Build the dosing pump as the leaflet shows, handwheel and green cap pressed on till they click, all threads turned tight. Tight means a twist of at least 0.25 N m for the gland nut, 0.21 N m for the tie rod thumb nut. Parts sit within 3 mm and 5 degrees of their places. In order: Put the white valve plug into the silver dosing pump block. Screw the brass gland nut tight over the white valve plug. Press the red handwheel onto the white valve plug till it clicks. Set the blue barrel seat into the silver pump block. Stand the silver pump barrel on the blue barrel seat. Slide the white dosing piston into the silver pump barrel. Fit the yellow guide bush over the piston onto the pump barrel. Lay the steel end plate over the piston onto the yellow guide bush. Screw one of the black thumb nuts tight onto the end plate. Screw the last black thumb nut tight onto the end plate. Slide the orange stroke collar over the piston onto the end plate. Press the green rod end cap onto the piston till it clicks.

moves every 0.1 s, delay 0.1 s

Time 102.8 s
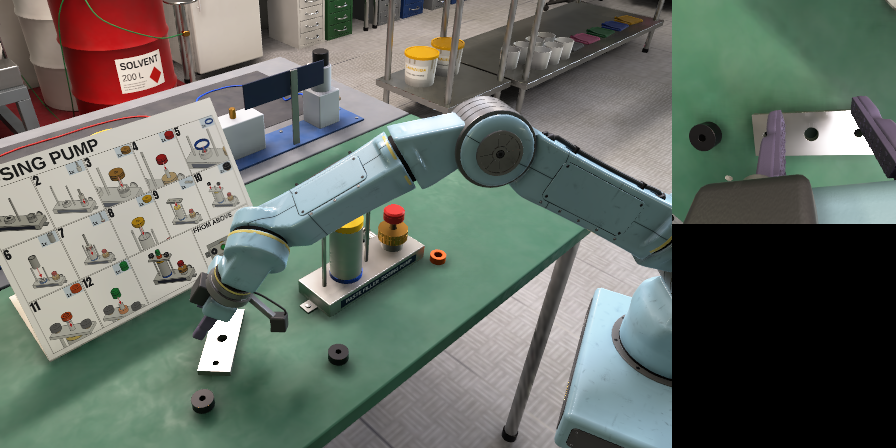C537 R449661397449586494486499599054e549587412

R514497502504467488504e494518524
R513503504506466489500
R513506504508465489500
R513509505509464490500
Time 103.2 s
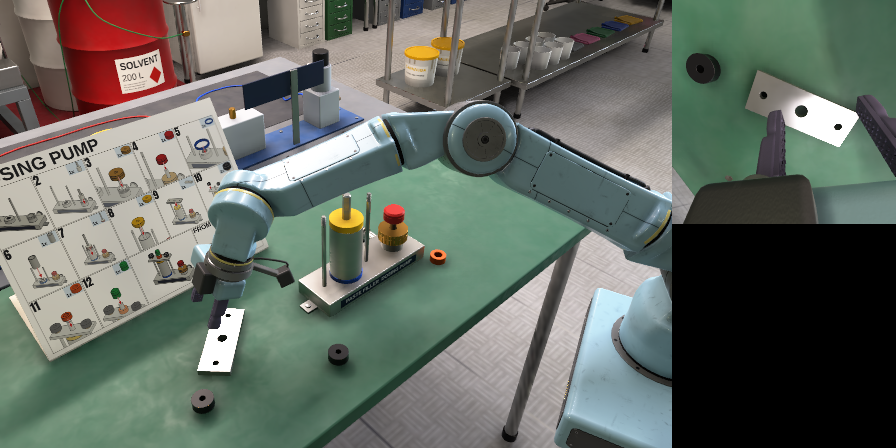C537 R454658398472594481441499581058e547593422

R513511505510464491505
R512511507512464493500
R510511507513465495500
R508514506511469496500
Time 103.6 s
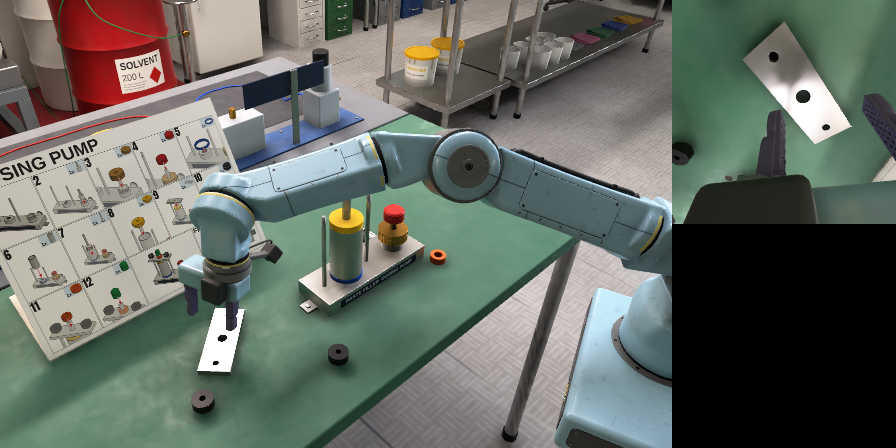C537 R460663401494599487408499539063e543601418

R506514505509476498500
R503509504505487499500
R501502502502496500500
hold
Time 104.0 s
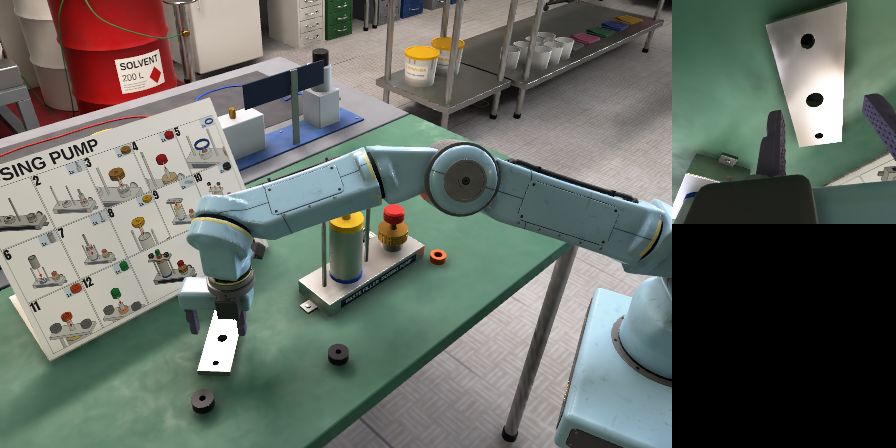C537 R463668403500600500400500504063e542604415

hold
R500506500
R501511500500500501497
R501513500
